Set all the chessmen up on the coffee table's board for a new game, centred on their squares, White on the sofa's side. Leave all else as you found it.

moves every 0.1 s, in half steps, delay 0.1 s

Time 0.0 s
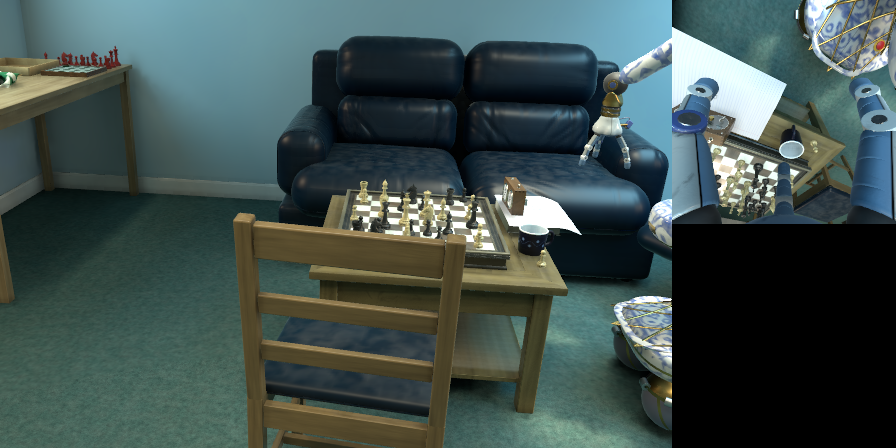C521 R722638764500600500487500401142t500418647i571541647m429541647e776532721

hold
B503499500
B509496501
B519493502
B528489502
B536486503
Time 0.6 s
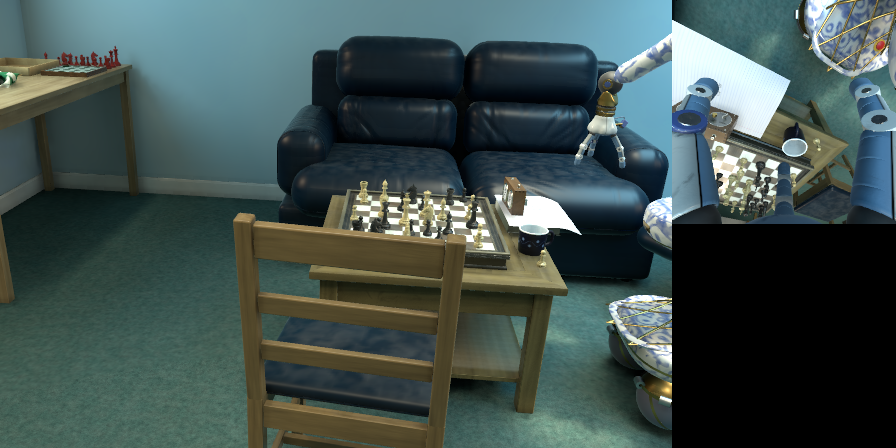C521 R717638766499600500487500401142t500418647i571541647m429541647e773532723

B542483504
B546482504
B547481504
B547481504
B545482504
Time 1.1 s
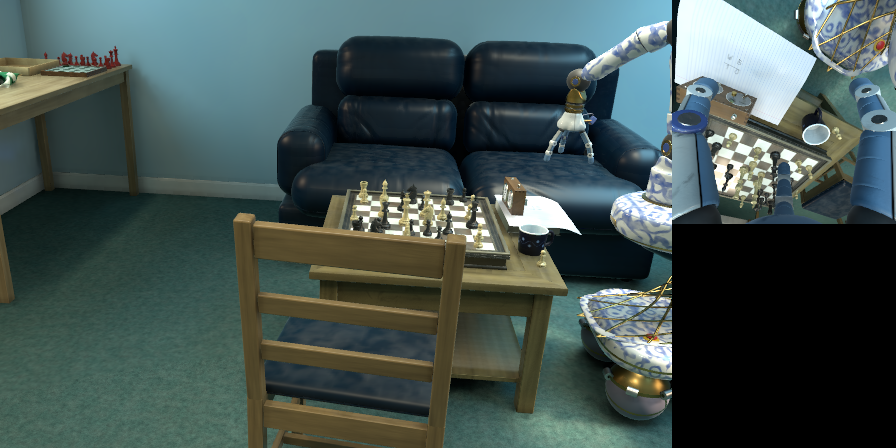C521 R694638777499600500489500401142t500418647i571541647m429541647e752532734

B541484503
B536487503
B528489502
B519492501
B509496501
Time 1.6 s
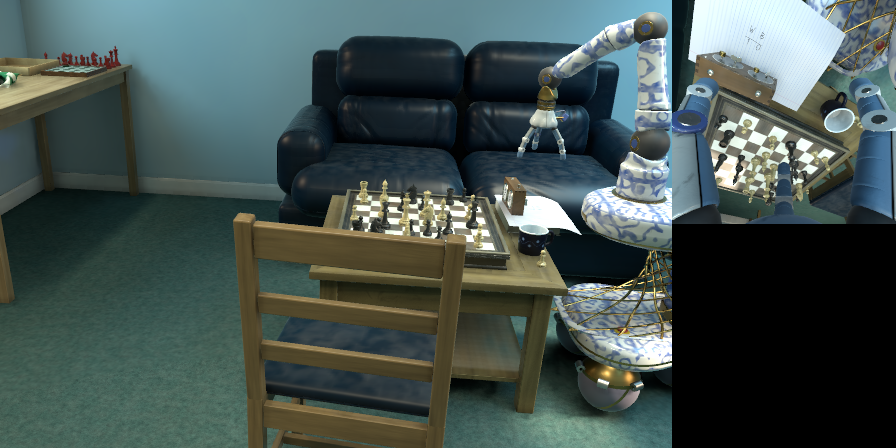C521 R675638786500600500490500401142t500418647i571541647m429541647e732532744

hold
hold
hold
hold
R491506490500502500500t500504500i497498500m503498500
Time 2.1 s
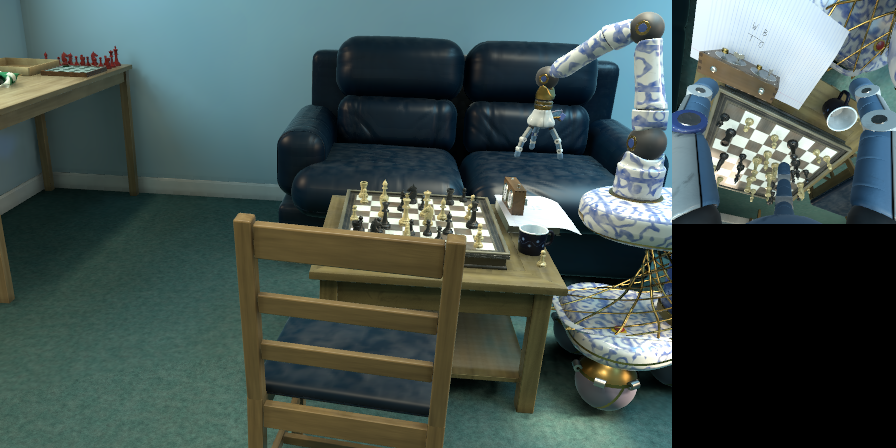C521 R674638786500600500490500401142t500418647i571541647m429541647e730532745

R480512478500504500500t500509500i492495500m508495500
R466520464500506500500t500512500i490494500m510494500
R458526453500508500500t500510500i491495500m509495500
R448532445500510500500t500507500i491495500m509495500
R443534439500512500500t500505500i491495500m509495500
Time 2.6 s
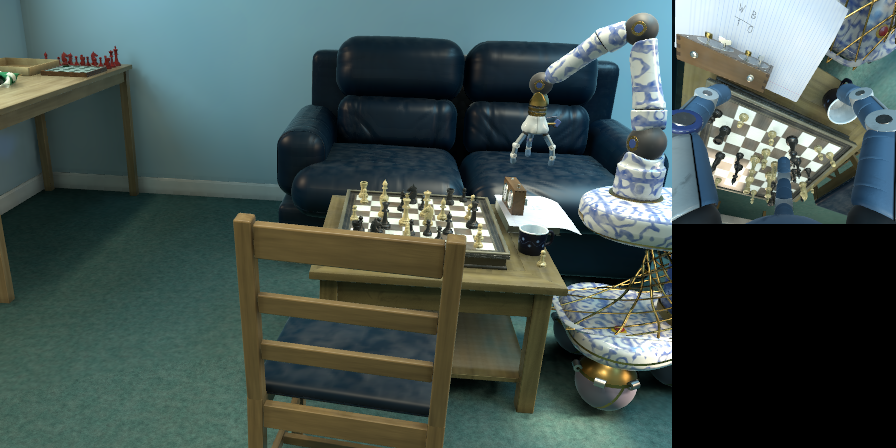C521 R666643778500600500485500401121t500432647i559534647m441534647e727533748

R443534439500512500500t500505500i491495500m509495500
R443534439499512502500t500506500i491495500m509495500
R443534439499512502500t500507500i491495500m509495500
R444534437499510502500t500508500i491495500m509495500
R444534437499510502500t500508500i490494500m510494500
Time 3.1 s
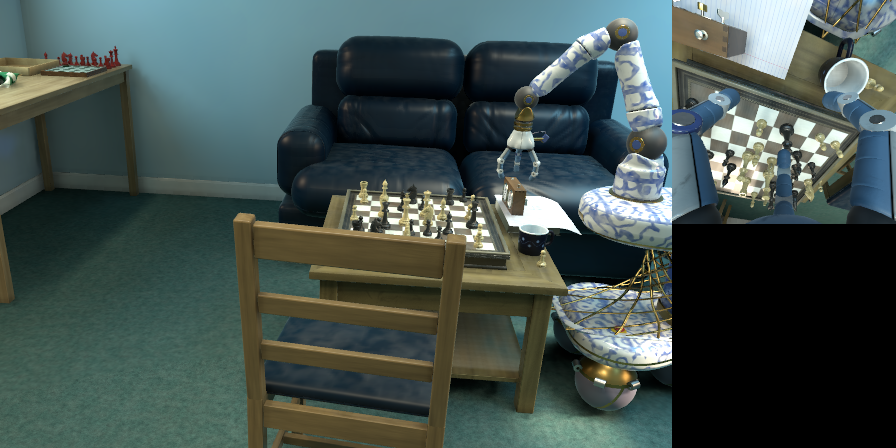C521 R651652762500600500474501403093t500441647i546526647m454526647e715537754

R443534439499512502500t500508500i490494500m510494500
R443534439500512500500t500508500i490494500m510494500
R445536440500512500500t500508500i489494500m511494500
R443536439499512502500t500511500i489494500m511494500
R443534439499510502500t500512499i489493499m511494499
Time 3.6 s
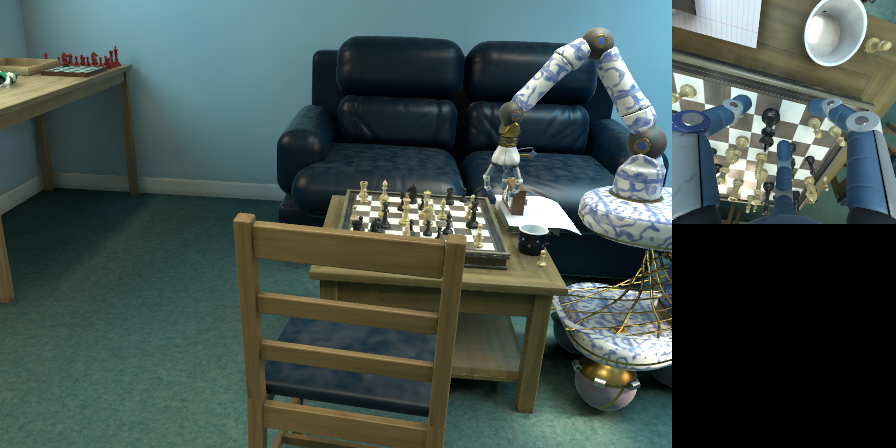C521 R636662746501600500464501407062t500454647i531518647m469518647e698545754

R444534437500510500500t500513499i489494499m511494499
R443534439499512502500t500513500i495497500m505497500
R446534442499512502500t500512500i496498500m504497500
R453534449499510502500t500511500
R467534462499506502500t500502499i494496498m506496498
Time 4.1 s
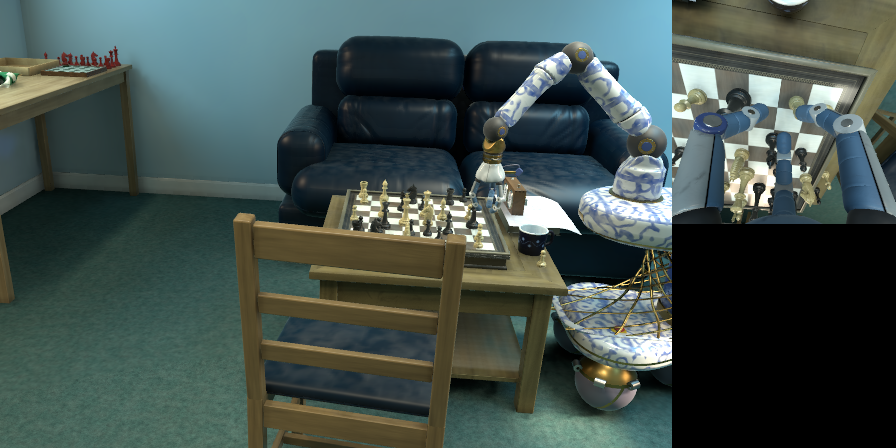C521 R621671730501600500454500411032t500474647i520511647m480511647e682555748

R478530477499504502500t500501500i499499500m501500500
R489518490t500501500i499499500m502499500
Rt500506499i496498498m504498498
Rt500503500i501501500m499501500
hold
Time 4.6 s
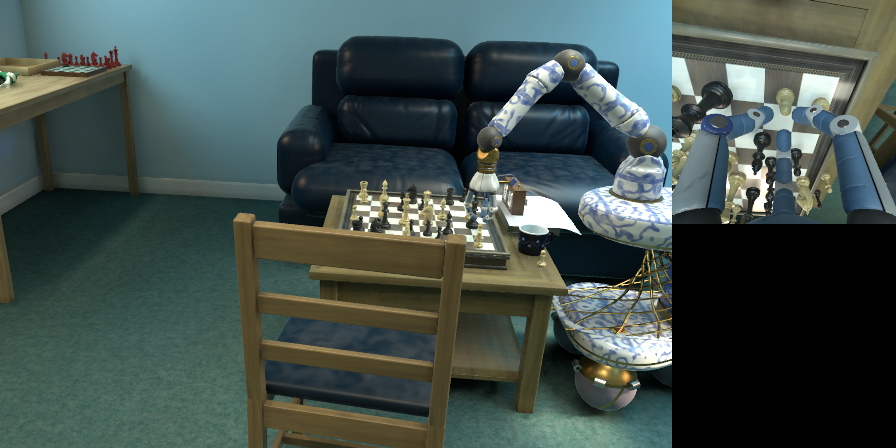C521 R617676725500600500452500412021t500479646i515509645m485509645e676561745

R500502500t500499501
R501514498
R501528496
R501532496
R501528498t500503500i499499501m501499501
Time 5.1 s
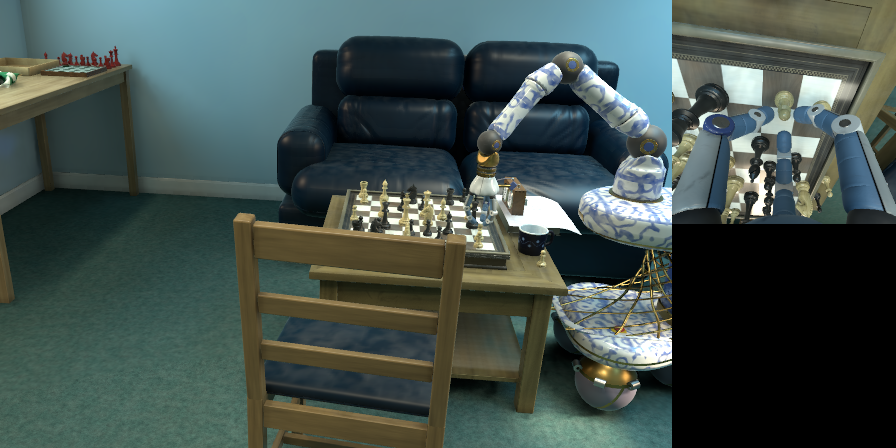C521 R617680725500600500452500412026t500479647i518510646m482510646e675562745

R500520500t500505500i497498501m503498501
R500512500t500505500i496498500m504498500
Rt500505500i495497500m505497500
R500500500t500505500i495497500m505497500
Rt500505500i495497500m505497500
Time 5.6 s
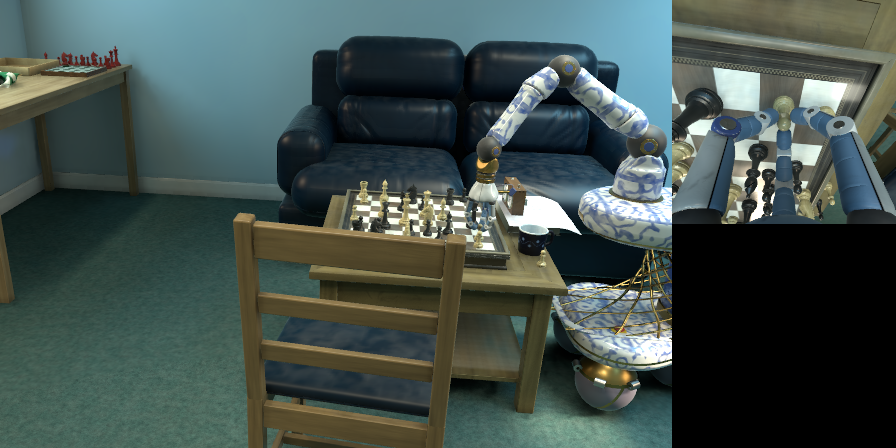C521 R617684725500600500452500412015t500485647i514508647m486508647e672565744

Rt500505500i495497500m505497500
Rt500503499i496498498m504498498
Rt500506496i492495495m508495495
Rt500508495i489494493m511494493
hold
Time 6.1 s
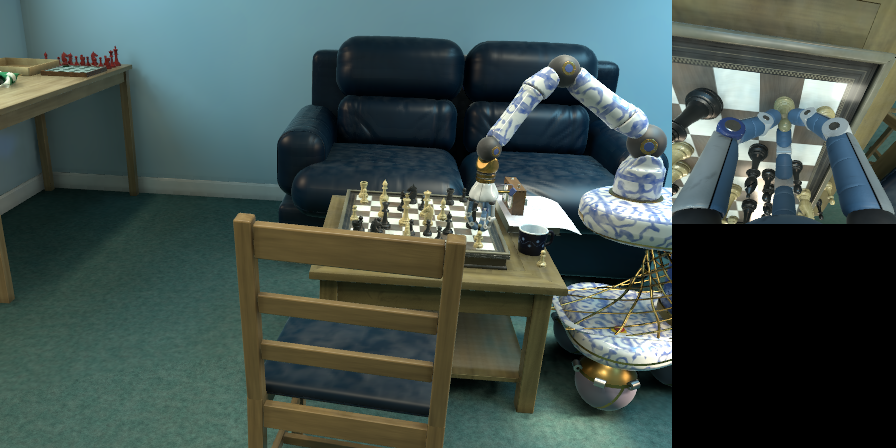C521 R617684725500600500452500412010t500488647i512507647m488506647e672565744

R500496500m510495494
R500478500
R501456503
R501426509
R500406519e543458518
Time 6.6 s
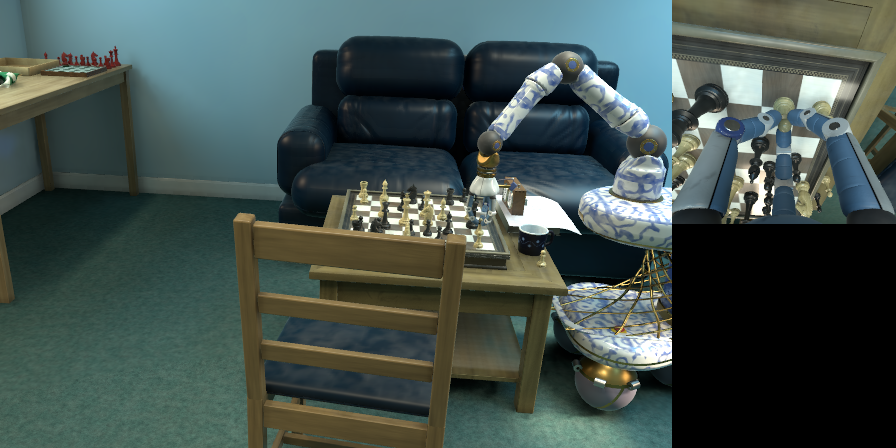C521 R617678725500600500452500412009t500488646i511507647m489506647e675562744

R498398535
R495406554
R494422575
R494444593
R493470606
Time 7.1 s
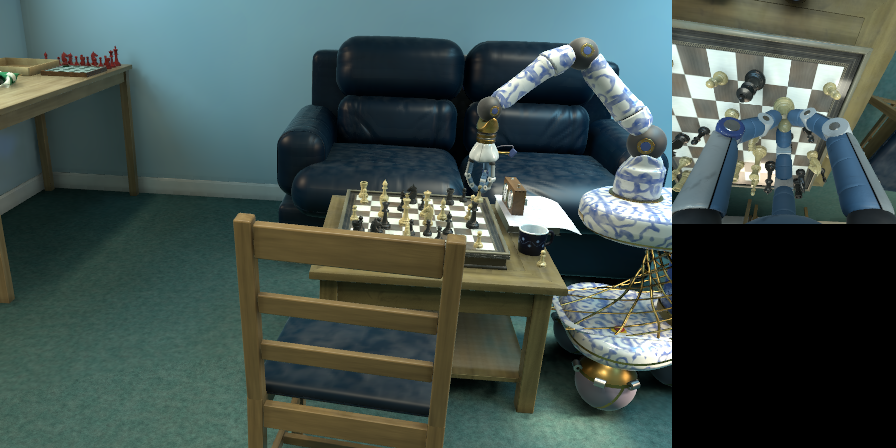C521 R616654739499600500452499412009t500488646i511507647m489506647e686552750

R492492610
R491512612
R493522612
R494530611
R493534606
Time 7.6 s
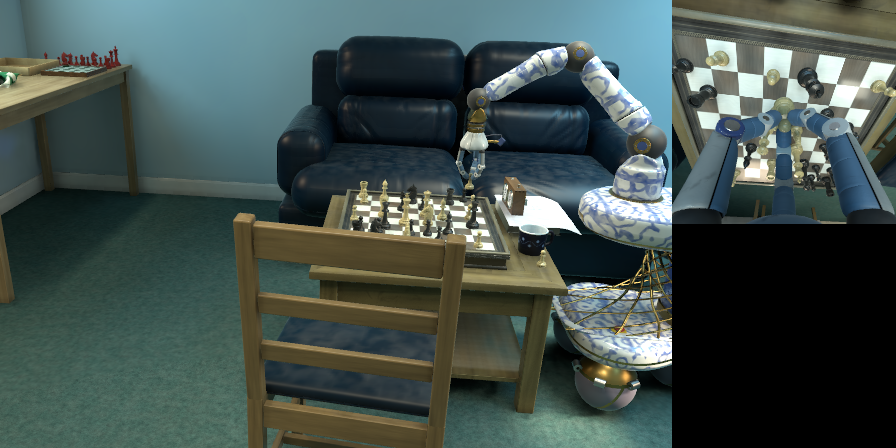C521 R615655768500600499452499412009t500488646i511507647m489506647e688556762

R494544604
R494552600
R494566587i491493495
R497574573
R497570548
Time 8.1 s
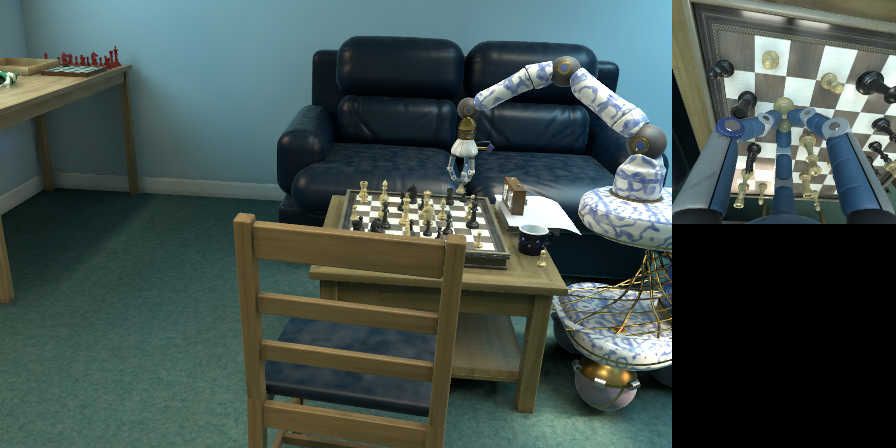C521 R614669794501600499452500412009t500488646i511506647m489506646e684569774

R498556523
R500532506
R500512500
hold
hold
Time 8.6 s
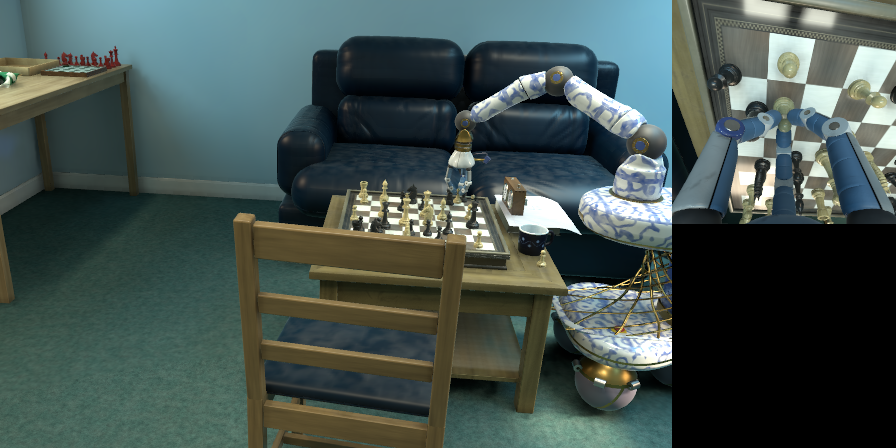C521 R613679799500600500452500412009t500488646i511506647m489506646e682577778

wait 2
R500508500
R502518501
R503522499
R501520498t500505497i493495495m507497496
R500514500t500502499i497498499m503499499
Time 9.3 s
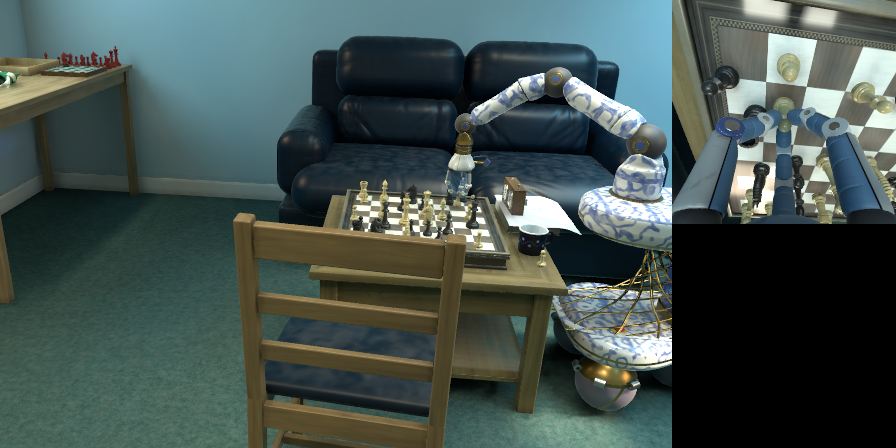C521 R614682799500600500452500412009t500488646i511506647m489506646e681578778

R500508500t500499500i501500500m499500500
Rt500499500i501501500m499501500
Rt500498500i502501500m498501500
Rt500498500i502501500m498501500
Rt500494500i505503500m495503500
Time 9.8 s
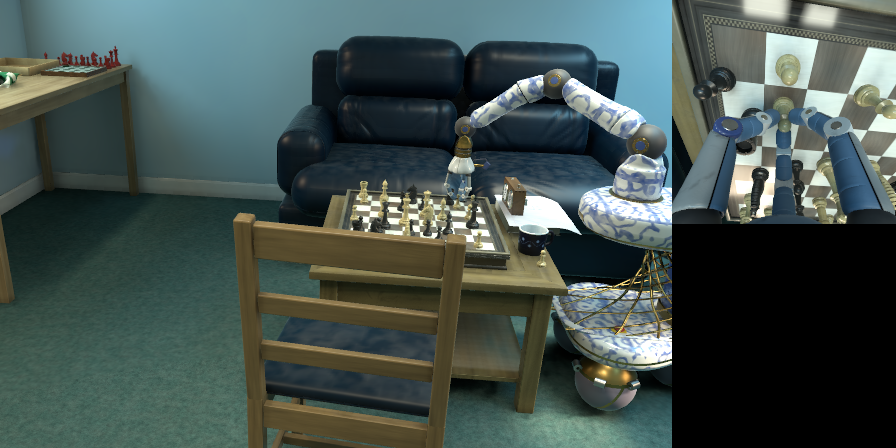C521 R614684798500600500452500412013t500486647i513507647m487507647e681580778

Rt500494500
hold
hold
R501490503
R501472504
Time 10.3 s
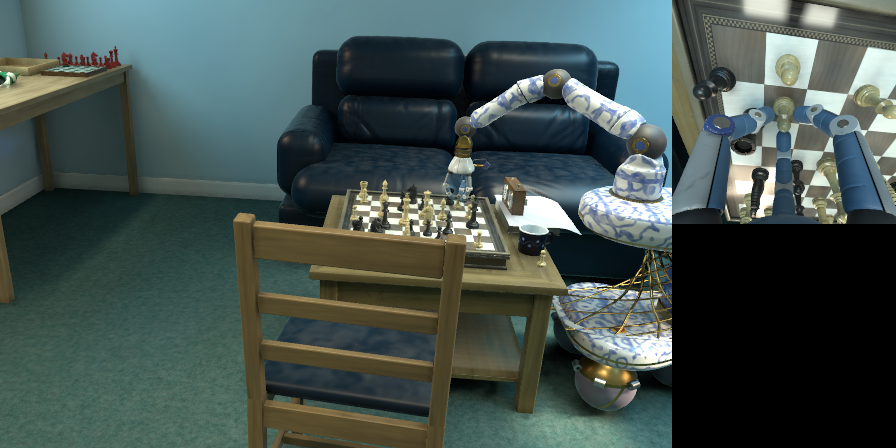C521 R614684798500600500452500412025t500480647i518510647m482510647e681580778

R507452517e521480508
R517440536
R529454561500498500500
R535480579
R534508572
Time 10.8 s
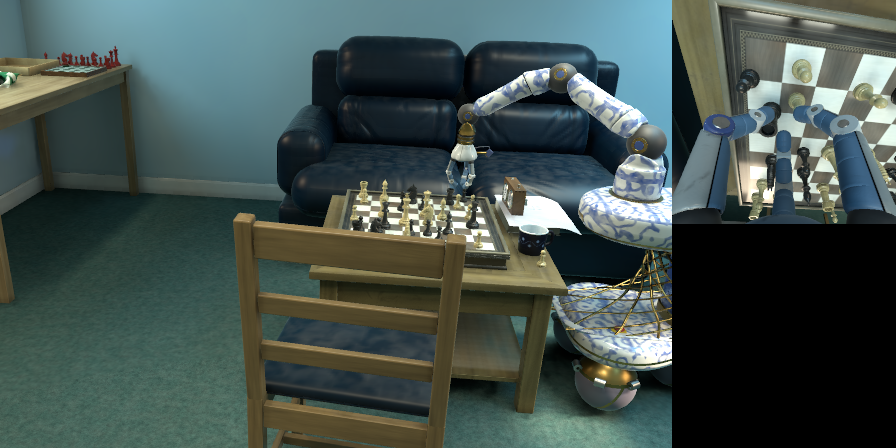C521 R617673806500600500453500412025t500479647i518510647m482510647e686575781

R524522551500498500500
R512520526
R505510510
R501502503
hold
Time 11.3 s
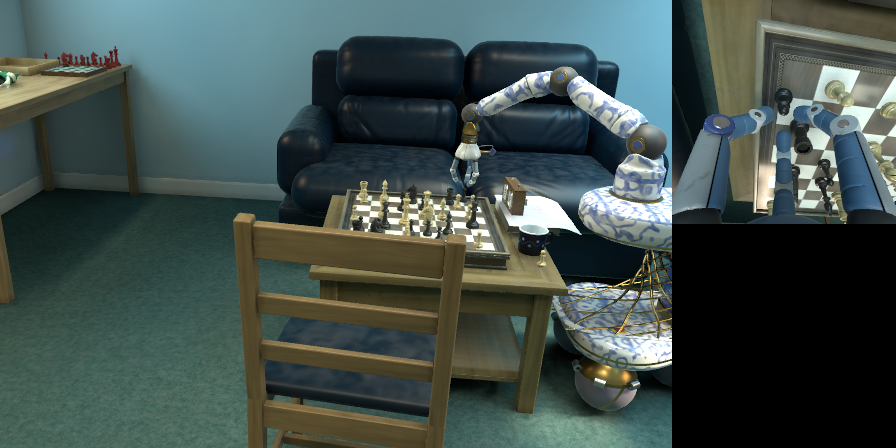C521 R623676817500600500454500411025t500479647i518510647m482510647e689578786

hold
R501508498
R501522498
R500532500
R500530500t500501500i498499500m501500500
R500524500t500505500i495497500m505498500
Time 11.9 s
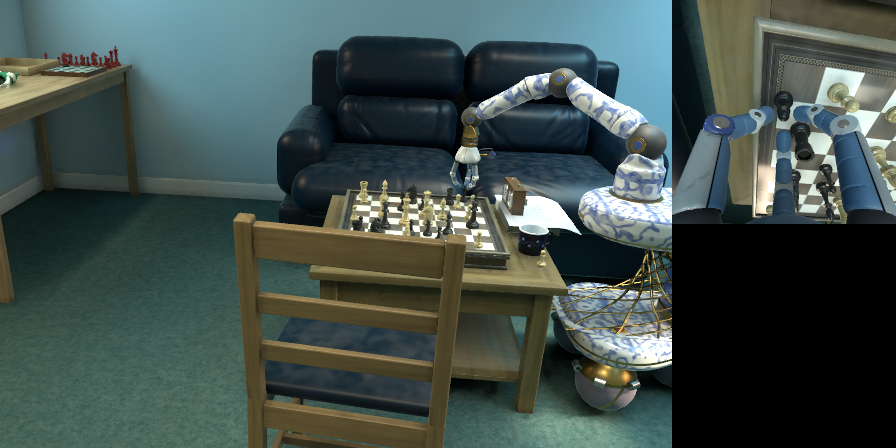C521 R623680817500600500454500411025t500479647i518510647m482510647e688580786

R500514500i495497500
Rt500505500i494497500m505497500
R501502498t500505500i494497500m505497500
Rt500505500i494497499m505497500
Rt500501500i498499499m503498500
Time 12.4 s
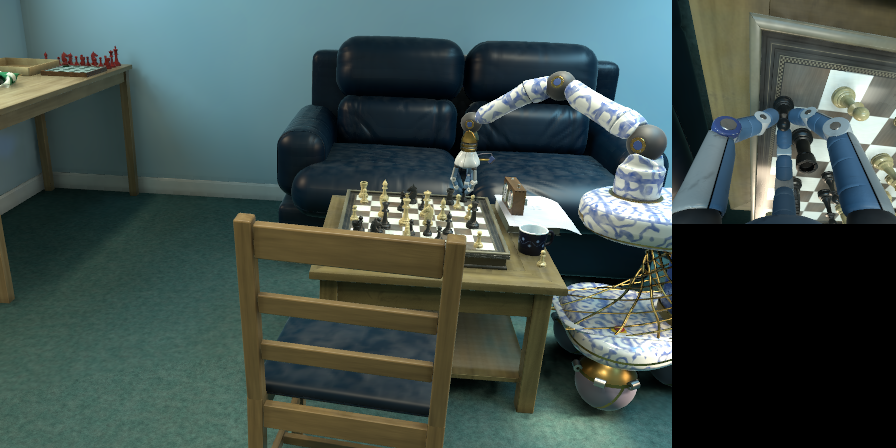C521 R623684817500600500454500411012t500486647i512507648m487507647e687582787

Rt500503498i494497497m505497497
Rt500507496i490494494m509495494
Rt500509495i489493493m510494493
Rt500507497i491495495m508495495
Rt500506497
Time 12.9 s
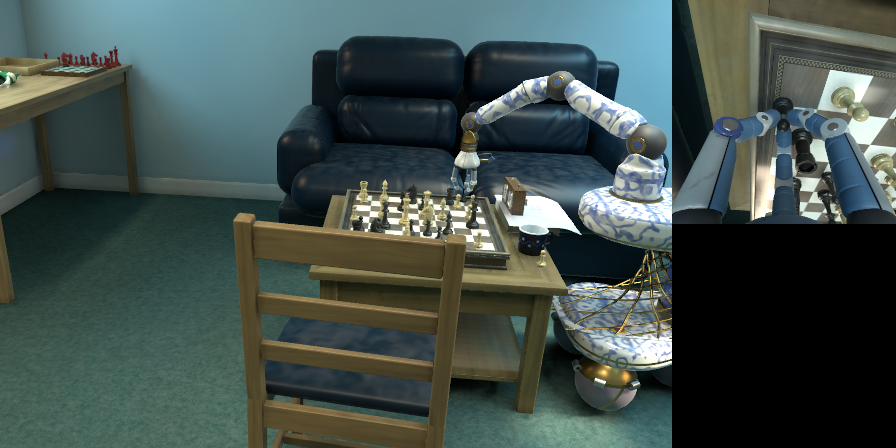C521 R623684817500600500454500411009t500487646i510506647m489506646e687582787

R501486498
R501466496
R500442481
R498422459
R499418434
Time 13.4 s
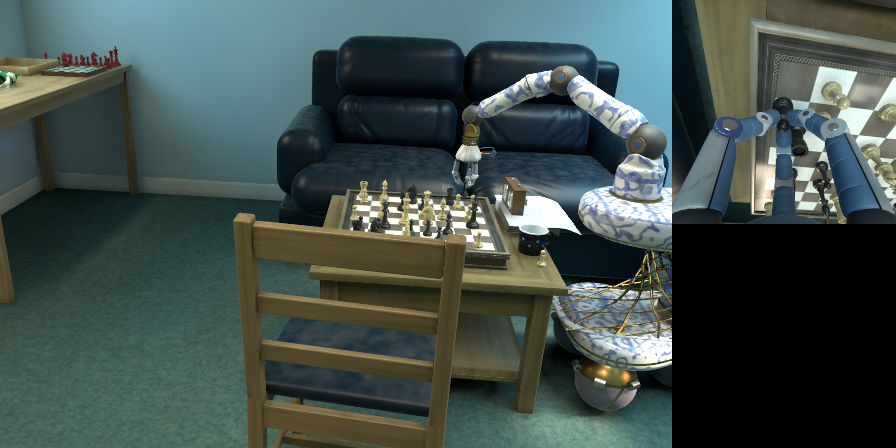C521 R623676814500600500454500411009t500487646i510506647m489506646e689578785

R499428415t500507497i491494495m509495495
R499442402m510495495
R498452395
R498462393
R497468390
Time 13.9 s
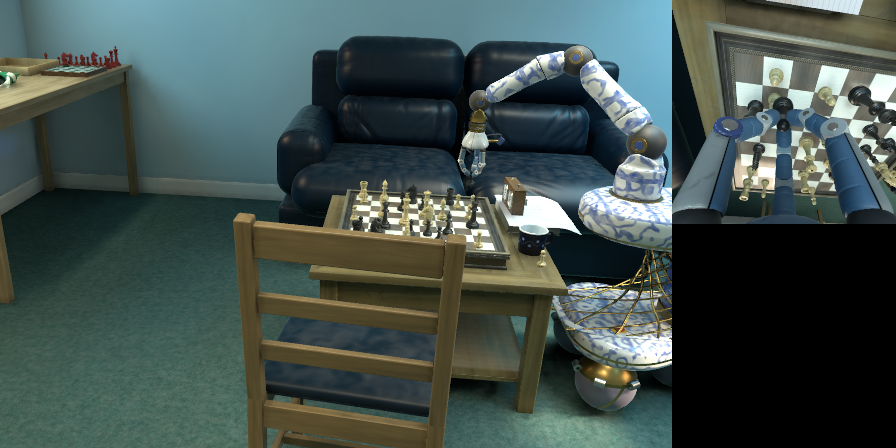C521 R622659790499600501454500411009t500487646i510506647m489506646e692560773

R498474389e502468458
R498478389
R498484389
R499490387
R499500387
